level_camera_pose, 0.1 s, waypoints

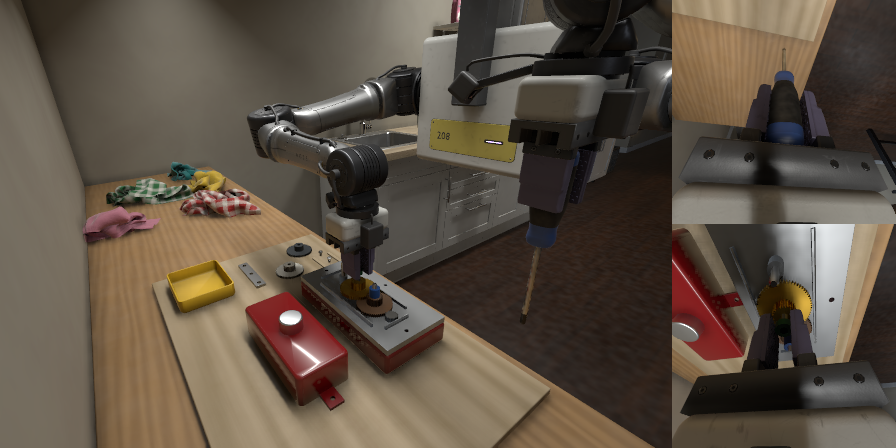R 28 308 520, 0 100 0, 82 0 57, 17. L 206 110 317, 0 100 0, 82 0 57, 29. Base. Camera 427, -1 40 92, 100 3 0
R507577380500600500582500557017 L551528329500600500582500557029 B500500500

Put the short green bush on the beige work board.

R507575380500600500583500556000 L551527329500600500582500557000
